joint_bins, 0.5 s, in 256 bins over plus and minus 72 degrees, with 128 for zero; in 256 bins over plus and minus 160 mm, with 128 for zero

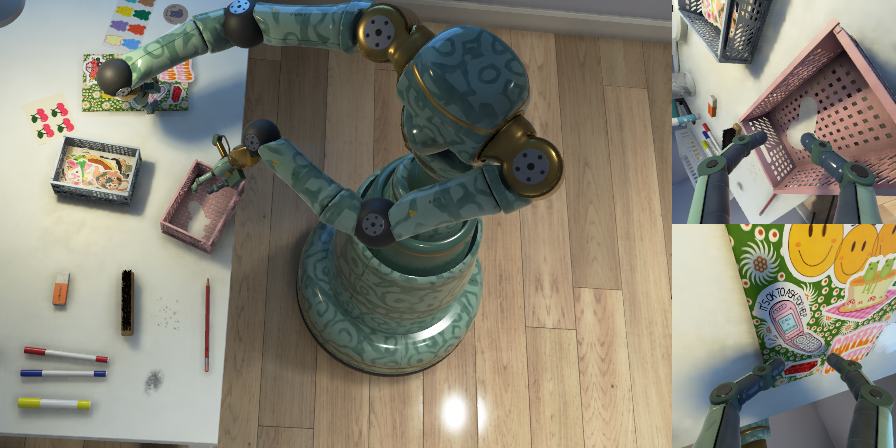R joints 53 58 -46 51 -116 106 -62, 338 -471 24, -44 1 -90, -61 -74 28, 30, tips 0 -4 94, 0 36 97. L joints 66 -21 -84 67 21 -78 68, 407 -243 72, 59 -22 -78, -73 26 -63, 24, tips 0 18 96, 0 -17 96. Torso joints 302. Camera 865 349 1669, -34 -22 -91, -72 68 11

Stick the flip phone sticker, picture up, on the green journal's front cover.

119 135 137 137 136 120 156 150 128 118 129 128 126 128 134 133 135 158 132 102 132 74 128 128 128 128 128 128 128
